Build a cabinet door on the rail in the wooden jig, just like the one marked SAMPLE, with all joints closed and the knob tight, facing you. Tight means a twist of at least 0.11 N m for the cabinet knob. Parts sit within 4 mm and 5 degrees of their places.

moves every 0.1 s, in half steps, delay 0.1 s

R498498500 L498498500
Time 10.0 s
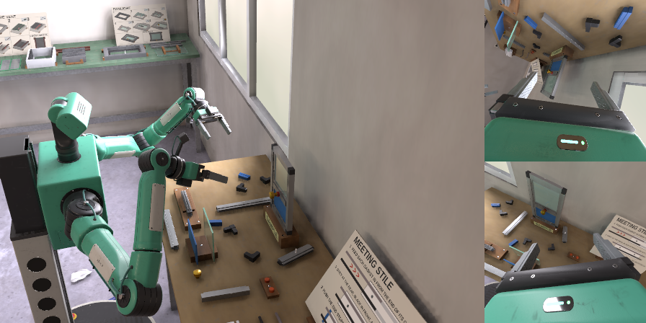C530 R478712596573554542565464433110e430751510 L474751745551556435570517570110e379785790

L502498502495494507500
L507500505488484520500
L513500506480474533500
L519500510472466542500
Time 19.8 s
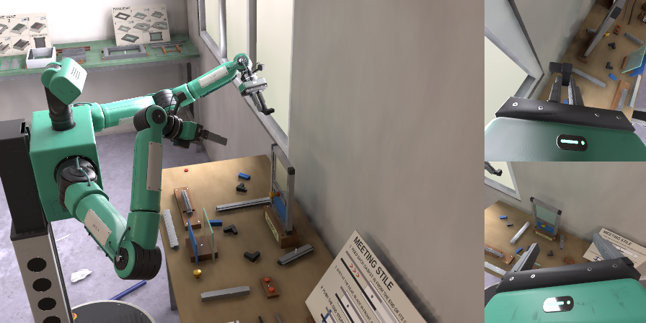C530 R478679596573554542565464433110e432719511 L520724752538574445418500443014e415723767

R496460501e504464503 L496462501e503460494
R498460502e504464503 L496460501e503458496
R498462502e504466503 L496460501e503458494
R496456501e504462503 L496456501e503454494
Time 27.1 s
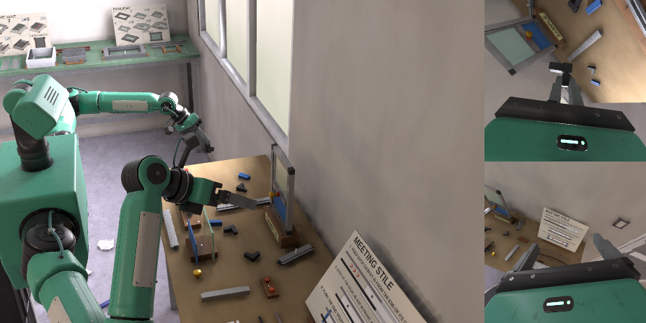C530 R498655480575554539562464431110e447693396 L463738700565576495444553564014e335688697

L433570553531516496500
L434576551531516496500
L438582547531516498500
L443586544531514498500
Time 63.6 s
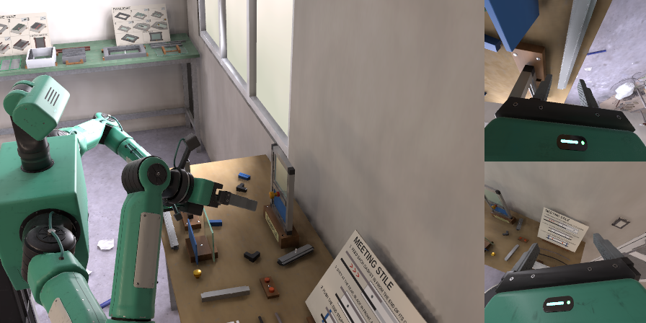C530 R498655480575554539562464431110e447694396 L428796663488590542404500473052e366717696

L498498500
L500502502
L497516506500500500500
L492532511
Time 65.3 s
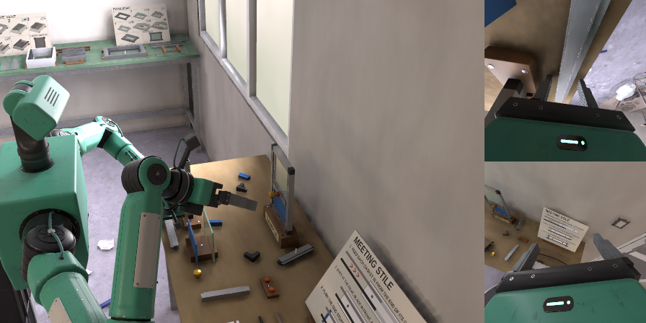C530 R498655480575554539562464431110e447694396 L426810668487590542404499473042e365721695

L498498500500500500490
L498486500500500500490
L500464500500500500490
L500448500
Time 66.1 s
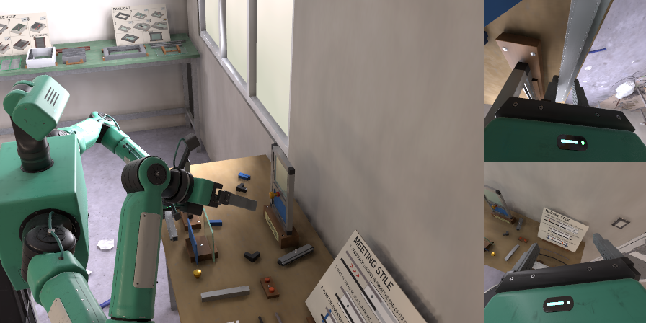C530 R498655480575554539562464431110e447694396 L426799668487590542404499473027e362716696

hold
hold
L489496502502494488500
L479492506502486476500
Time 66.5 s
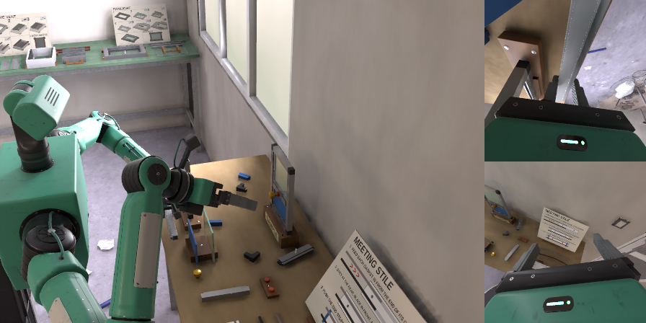C530 R498655480575554539562464431110e447694396 L426799668487590542404499473027e362716696

L469486513503478464500
L464480518502474458500
L465478524498472455500
L469476527497472453500
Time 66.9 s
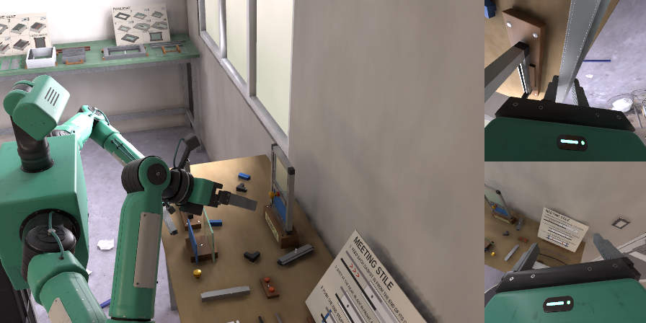C530 R498655480575554539562464431110e447694396 L421796671502590543411521460027e351709698

L472476529494472454500
L474474532492472454500
L477472536490472453500
L481470539488472453500
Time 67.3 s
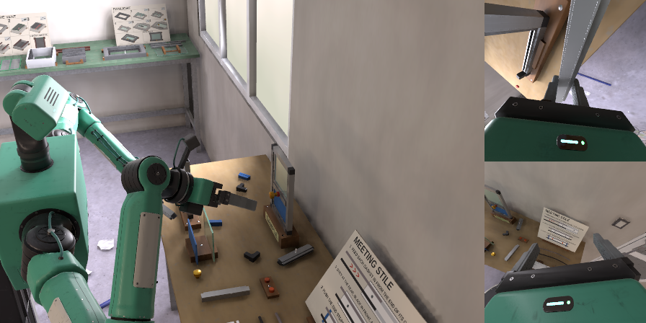C530 R498655480575554539562464431110e447694396 L415792677523588542433545441027e336695697

L486470540486474455500
L490468541484474454500e447444480
L494468544482474456500
L496468544478476455500
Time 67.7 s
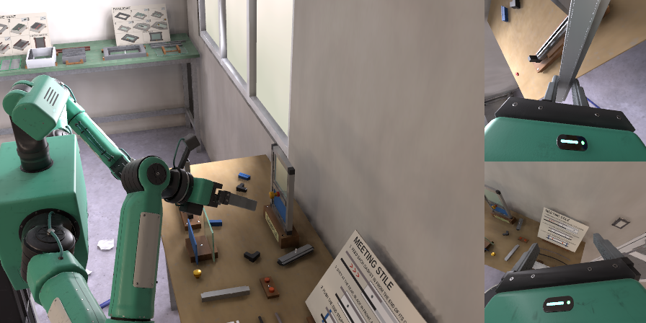C530 R498655480575554539562464431110e447694396 L413786685543581540463556426027e324681694

L498470542476478455500
L504468543476478455500
L508468542474480456500
L512468543470482456500
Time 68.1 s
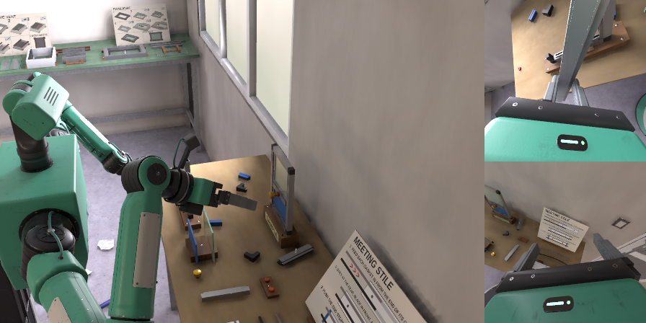C530 R498655480575554539562464431110e447694396 L413780695561571536494549413027e314675689

L517470542467482457500
L519472540467484459500
L522476537469486462500e459556480
L525478531470490466500e466560484
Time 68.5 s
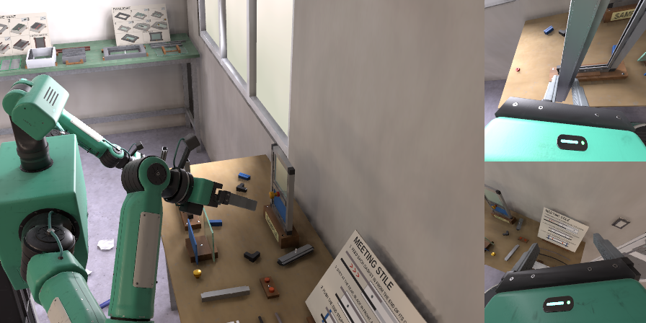C530 R498655480575554539562464431110e447694396 L417773704576557530517527405027e304681684

Re498500500 L524482525473492471500e471566482
L519486518478494476500e471570478
L510490510486496485500e481556482
L504494503
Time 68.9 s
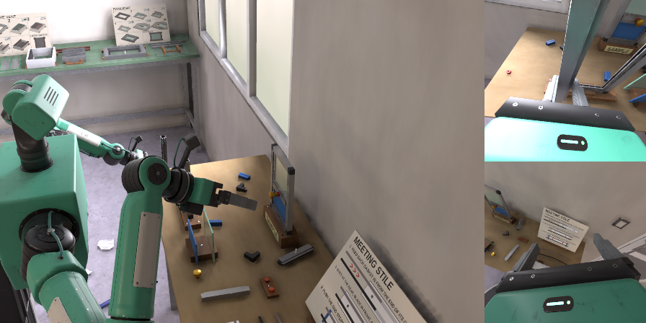C530 R498655480575554539562464431110e447694396 L422770709586545525526503404027e298694680

hold
hold
hold
hold
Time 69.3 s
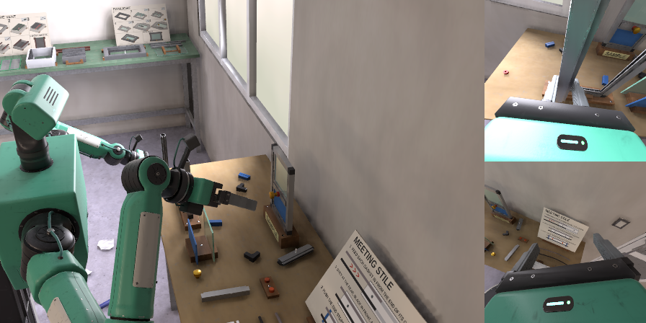C530 R498655480575554539562464431110e447693396 L422770710586544524527500404027e297698679

L517496507
L536496517498500500500
L549496523498502500500
L550498526
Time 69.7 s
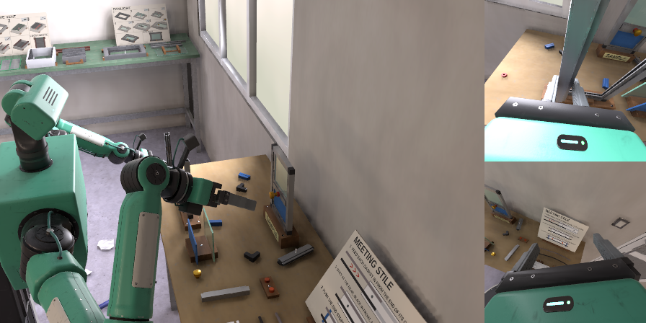C530 R498655480575554539562464431110e447693396 L427770712586544524527499404027e301697682

L545500521
L536502517
L519506510
L506512501
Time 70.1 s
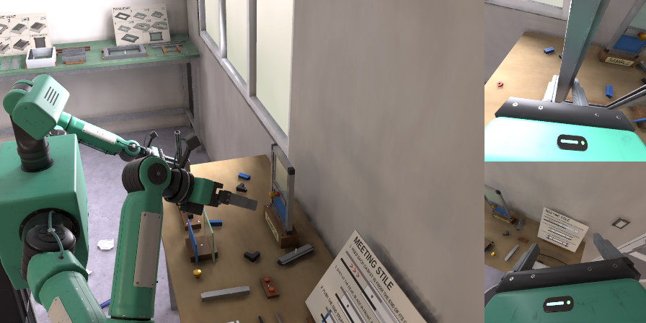C530 R498655480575554539562464431110e447693396 L437770717587544523526499403027e310697687

L496514497
L498512498
L498506498
L498502498
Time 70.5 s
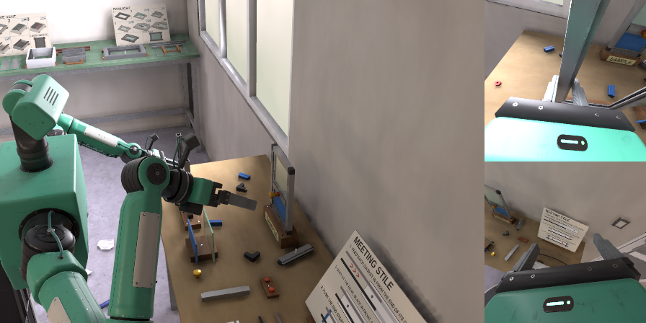C530 R498655480575554539562464431110e447693396 L437773717587544523526499404027e311700688

hold
hold
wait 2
L498508500
L498518500
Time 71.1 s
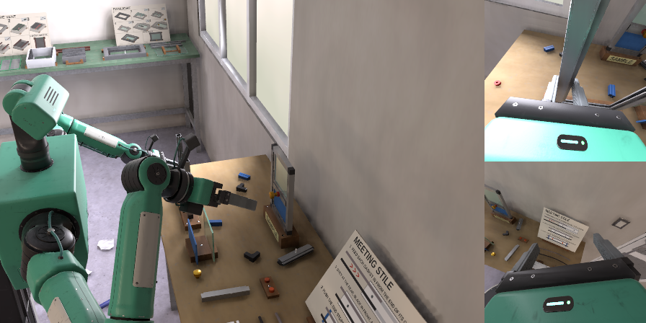C530 R498655480575554539562464431110e447693396 L437774717587544523526499404027e311700688

L498522502e513504506
L498522500e526484515
L499514496e526480515
Le515486509
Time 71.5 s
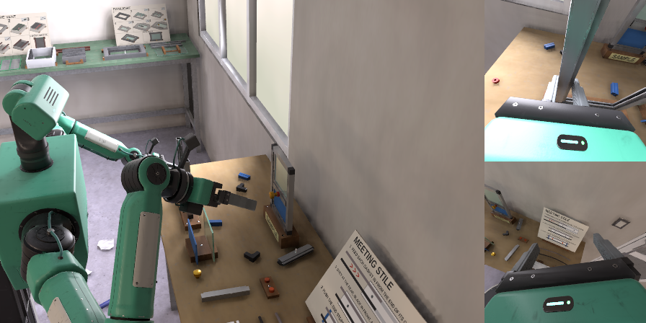C530 R498655480575554539562464431110e447693396 L437778717587544523526499404027e314701689

hold
L498504498498502502500
hold
hold
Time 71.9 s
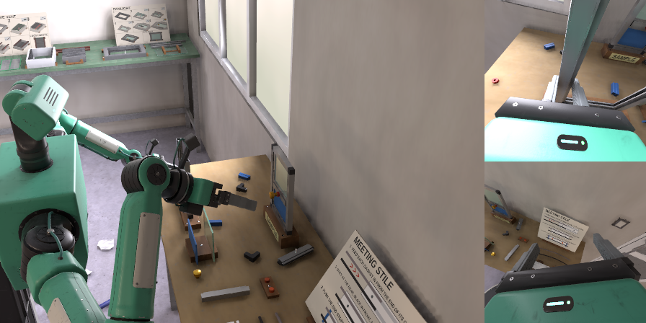C530 R498655480575554539562464431110e447694396 L437778717587543524526500404027e315699690

L498502498
L498498498498500502517e504492503
Le504492503
hold
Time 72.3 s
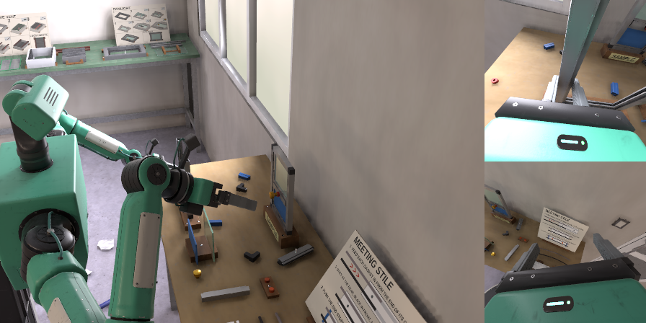C530 R498655480575554539562464431110e447694396 L437778717587544523526499403029e315699690

hold
L494494497
L477486492e478494490
L458478486e453490477
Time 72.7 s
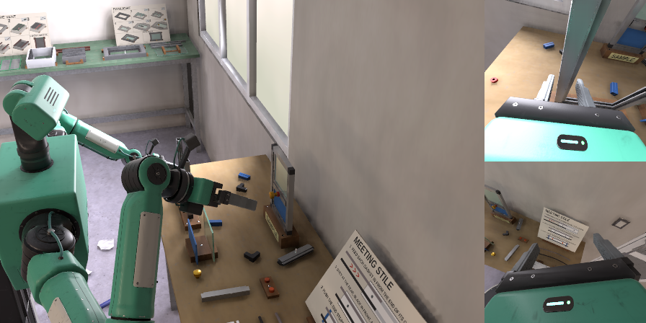C530 R498655480575554539562464431110e447694396 L436778717587544523526499403044e314699690

L443472479496500501500e441486469
L440472473491498502500e445474469
Re500498500 L456482465482494507500e474454487
Re498498498 L477492457474490509500e507440505
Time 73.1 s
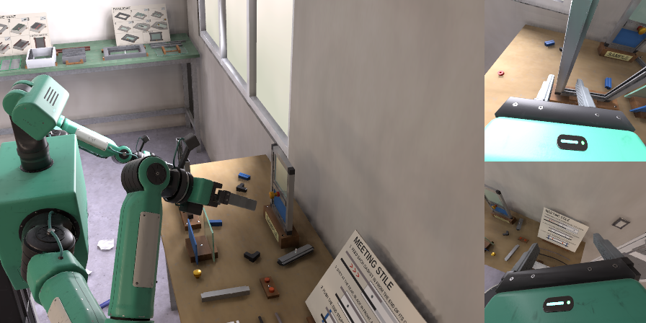C530 R498655480575554539562464431110e447694396 L426773713586546522527496404044e304696684

Re500498500 L491502451469488513500e524436515
L493504450469486513500
L493502448469486513500
L494500444469486513500e534450512
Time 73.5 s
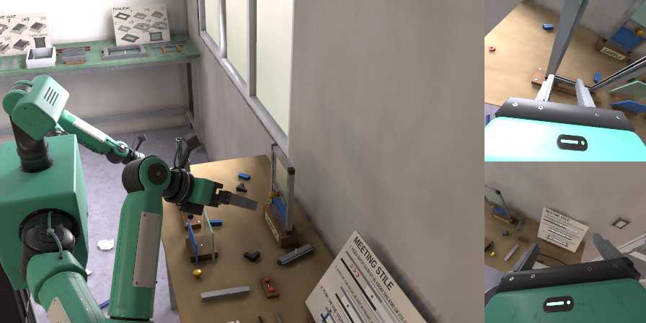C530 R498655480575554539562464431110e446693396 L423773704580557518536479409044e307683686

L497500438467482514500e538456513
L503502431466480516490e542460516
Re504502503 L508502422464478520500e552468518
L514504415461474521500
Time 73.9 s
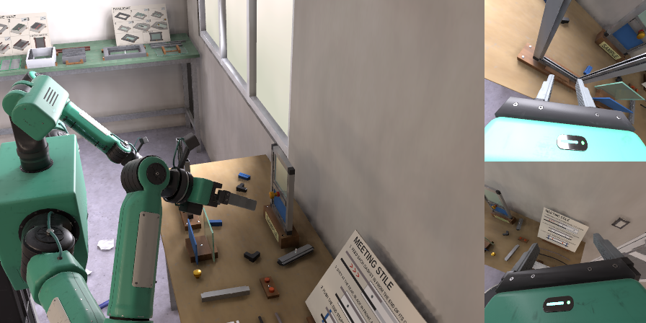C530 R498655480575554539562464431110e446693396 L423774691572569513549463421036e314673689

L518504412461472523500
L521502410463470524500
L525502409465468524500
L529502408467468524500
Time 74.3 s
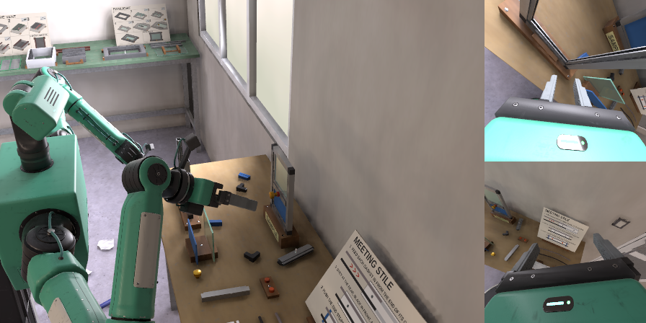C530 R498655480575554539562464431110e447694396 L426774673557582506570455444034e325672693

L533500412469468527500
L538500416471466527500
L544500419473464527500
L547500423474462528500
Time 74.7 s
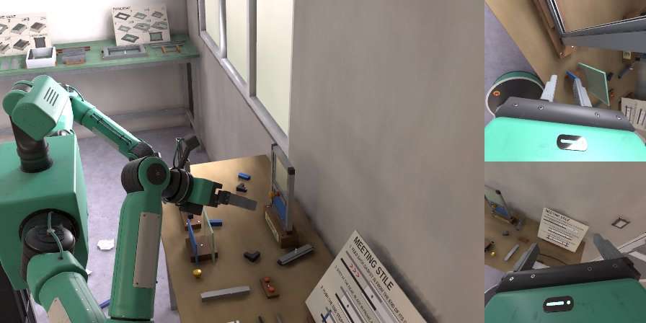C530 R498655480575554539562464431110e447694396 L433775655540592497588461473034e334691697

L548500430476462528500
L547500435480464531500e607604485
L549498442482464531500
L550496450484464530500
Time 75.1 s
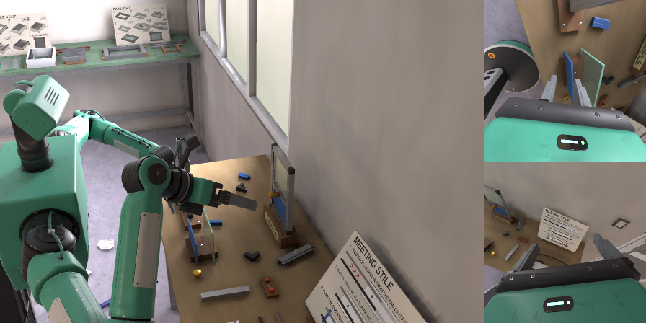C530 R498655480575554539562464431110e447693396 L443775640522597489598479504034e353716696

L540498463489470524500
L529498475492478519500
L515498486496488509500
hold
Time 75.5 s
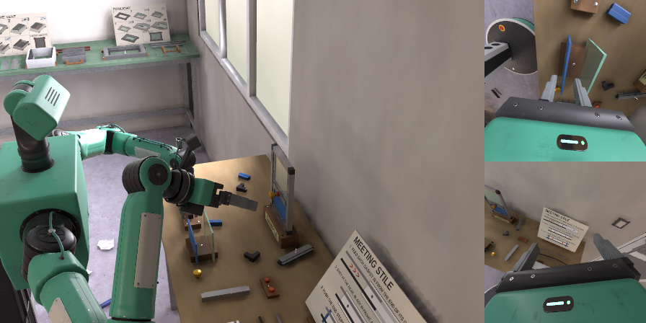C530 R498655480575554539562464431110e447693396 L452775632506598484597498526034e371728692

L496500499500500500500
hold
L498502500
L499516496
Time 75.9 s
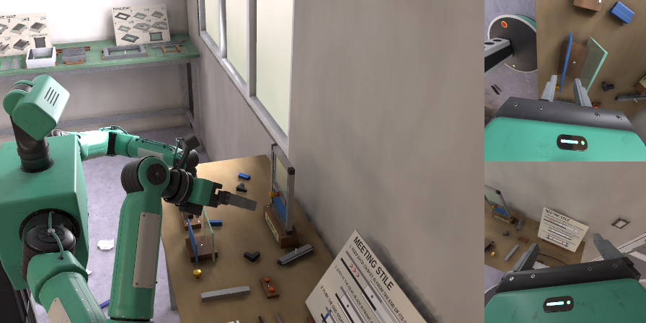C530 R498655480575554539562464431110e447693396 L453775631505598483596500527034e372729691

L499534492
L498544489500502500500
L498544489
L499542492
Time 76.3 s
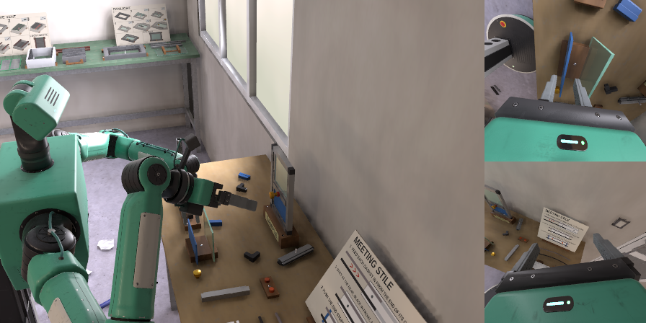C530 R498655480575554539562464431110e447693396 L453781630504598483596500527034e372731690

L499536492
L499528494
L499522496
L498512500
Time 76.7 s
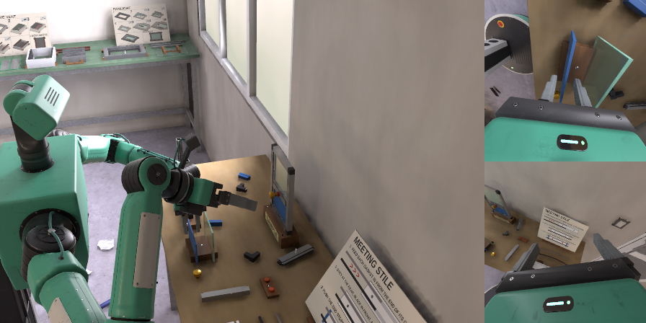C530 R498655480575554539562464431110e447693396 L453789628504598483596500527034e373735688

hold
L498498500
hold
L498498500500500500466
hold
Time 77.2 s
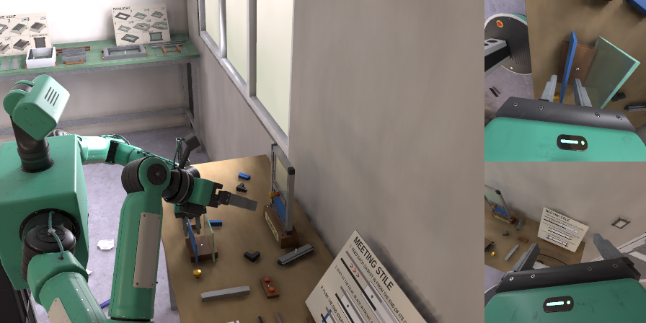C530 R498655480575554539562464431110e447693396 L454790628504598483596500527034e372736688

hold
hold
L498496500
L498478500
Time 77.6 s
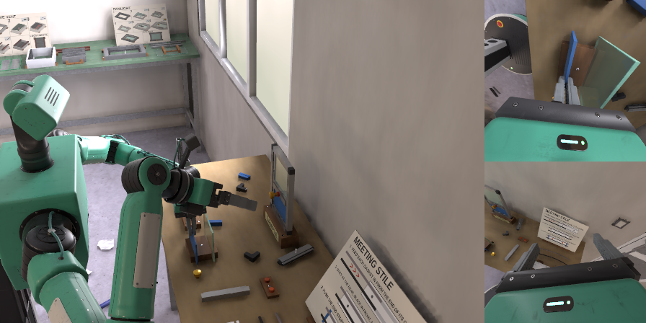C530 R498655480575554539562464431110e447693396 L454790628504598483596500527004e373735688

L498456500
L498444502
L498446500
L498466500
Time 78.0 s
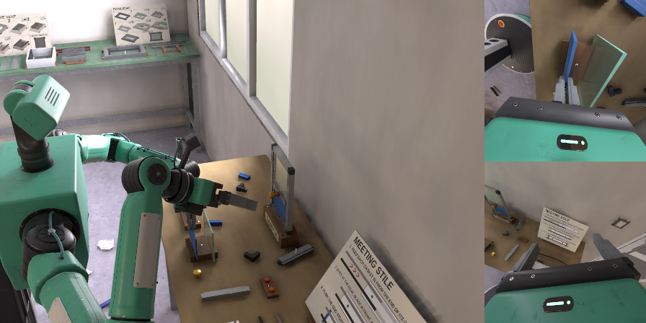C530 R498655480575554539562464431110e447693396 L453783628504598483596500527004e373733689

L498486500
hold
hold
L497470506
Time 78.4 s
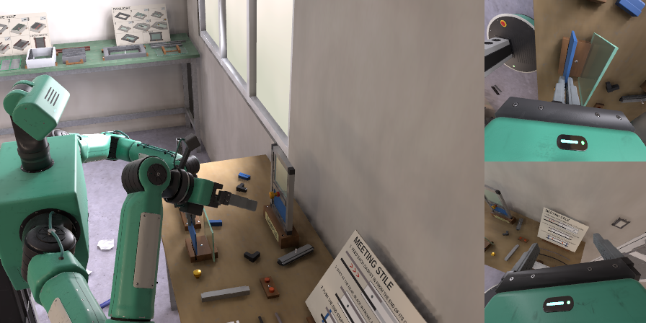C530 R498655480575554539562464431110e447693396 L454779628504598483596500527004e374732689

L496440511500500498500e502472513
L497412518501500494500e499458518
L494398521501500494500
L493388525501500494500
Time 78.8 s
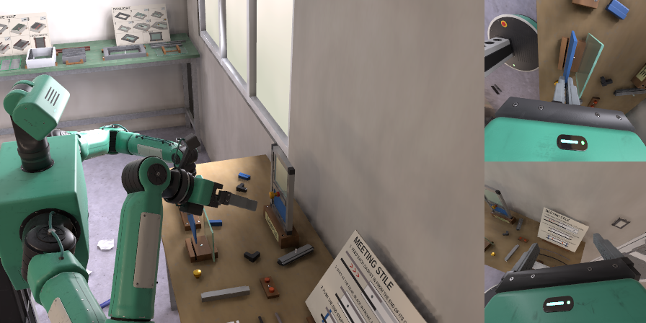C530 R498655480575554539562464431110e447693396 L453766630507598484596498527004e374727691

L493390529501500494500
L494390533501500494500
L491392535503500494500
L491392539503500494500
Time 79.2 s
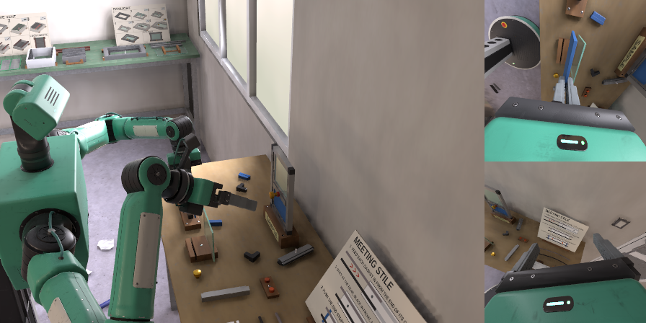C530 R498655480575554539562464431110e446693396 L452743637511598485596493527004e372718695

L490394543503500493500
L489398549501500492500
L488400555501500492500
L486402563504500491500e478456510
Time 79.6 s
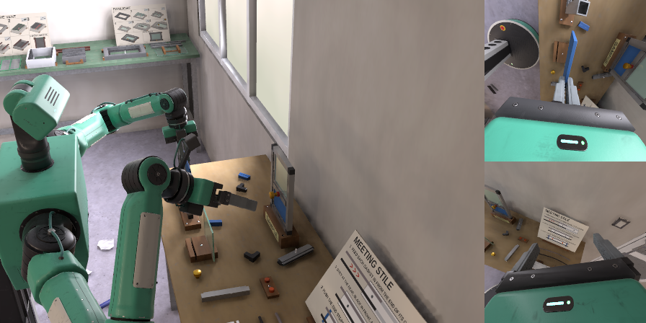C530 R498655480575554539562464431110e446693396 L450722646516598486596488526004e370709697

L485408570504500489500e461444511
L481418578504500489500e451450509
L480426586504500489500
L478442594506500487500
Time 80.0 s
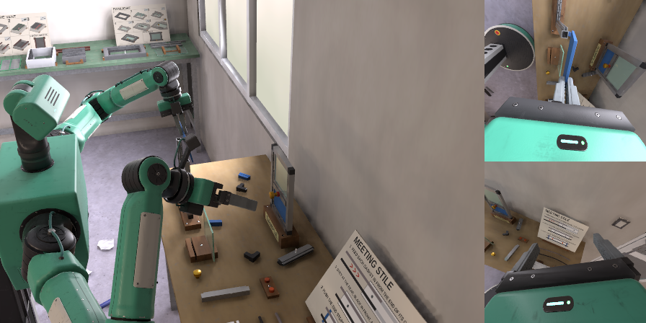C530 R498655480575554539562464431110e447693396 L447703661524597489595480526004e362699699

L479456602507500485500
L478478608507498483500
L478498610507498483500
L477522603507500483500
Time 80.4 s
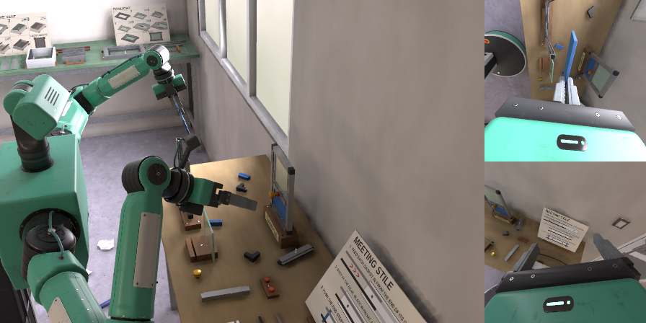C530 R498655480575554539562464431110e447693396 L444696683534594493592469525004e348693699

L478538594509500483500
L483544572509500485500
L489538547506500489500
L496522522
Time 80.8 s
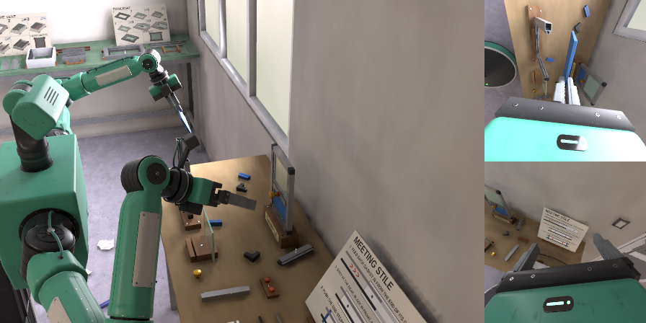C530 R498655480575554539562464431110e447693396 L440704701544590498588458523004e329684696

hold
L498500498
hold
L495500495
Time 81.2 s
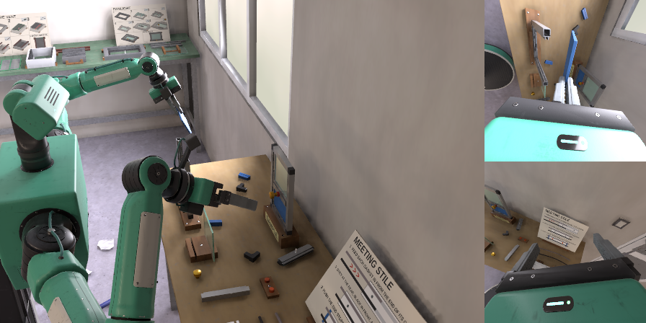C530 R498655480575554539562464431110e447693396 L440706703545589498587456523004e326682694

L489514484
L482528474
L480538468
L478540467498500498500
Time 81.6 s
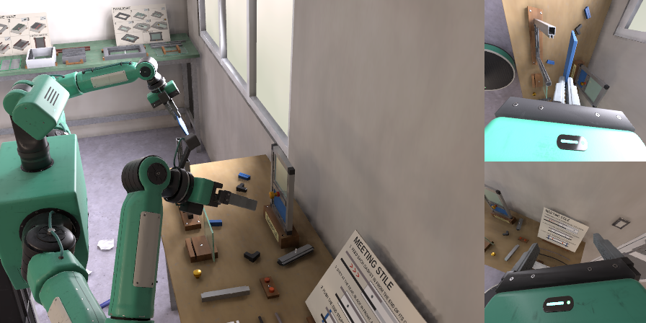C530 R498655480575554539562464431110e447693396 L438710700545589499587456523004e323680693

L478540467
L477536469
L484530479500502500500
L492520490
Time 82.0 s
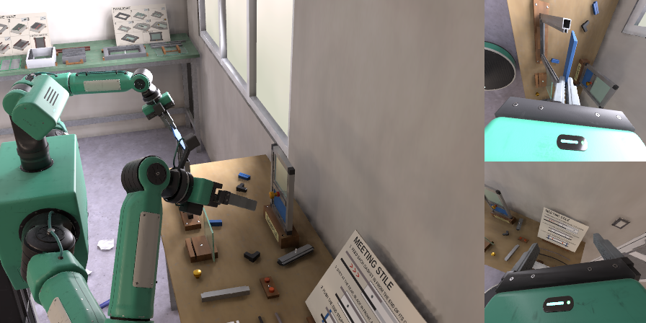C530 R498655480575554539562464431110e447693396 L434719693546589498587456523004e316675690

L497514495
L498510498
L498508500
L496506499
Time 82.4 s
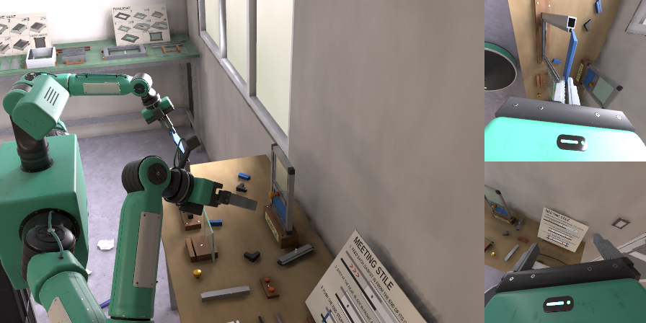C530 R498655480575554539562464431110e447693396 L434722693546589497587456522004e315674689

L496504499498500500500
L498502500494500501500
L502500502493500505500
L506498503492500511500
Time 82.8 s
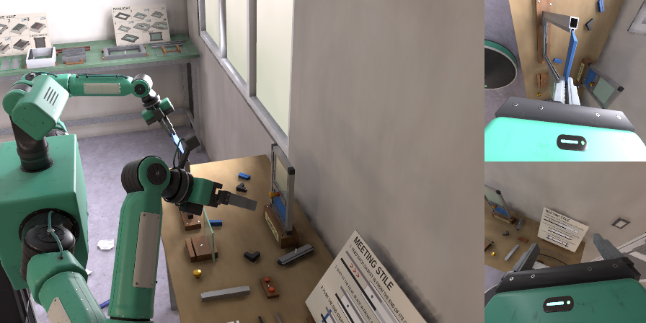C530 R498655480575554539562464431110e447693396 L434724693545589495587457524004e315674689

L509496504493500517500
L514496503494500523500
L516496503493500527500
L516496503493500527500
